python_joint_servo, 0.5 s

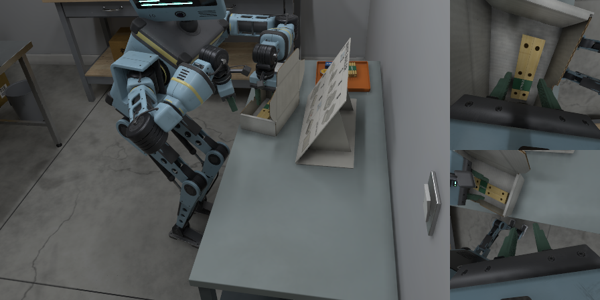R joints 123 57 -60 126 108 -98 39, 410 -206 982, 9 26 -96, 57 -80 -17, 33. L joints 122 16 -83 105 90 -97 -3, 440 7 857, -1 -1 -100, -100 4 1, 54. Torso joints 303. Base. Camera 1046 -1347 1832, -40 67 -62, 89 44 -10
right.servo_j([2.147, 0.997, -1.040, 2.204, 1.885, -1.705, 0.675])
right.gripper.move(0.033)
left.servo_j([2.121, 0.271, -1.445, 1.837, 1.576, -1.686, -0.045])
left.gripper.move(0.054)
torso.move(0.303)
base.move(0.000, 0.000, 0.000)

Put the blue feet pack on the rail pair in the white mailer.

right.servo_j([2.150, 0.995, -1.039, 2.203, 1.886, -1.707, 0.676])
left.servo_j([2.272, 0.474, -1.410, 1.909, 1.749, -1.734, -0.101])
